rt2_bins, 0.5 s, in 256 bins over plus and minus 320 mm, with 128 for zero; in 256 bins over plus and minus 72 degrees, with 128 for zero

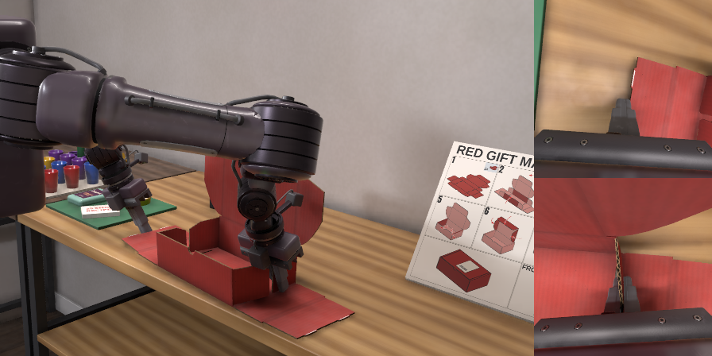R 555 -132 18, 38 9 -92, 21 -98 -1, 2. L 503 282 16, 36 -22 -91, 14 -95 29, 0. Base. Camera -219 -995 543, 62 73 -26, 77 -64 3

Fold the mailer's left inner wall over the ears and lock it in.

0 128 128 128 128 128 128 254 130 126 141 114 129 119 170 128 128 128
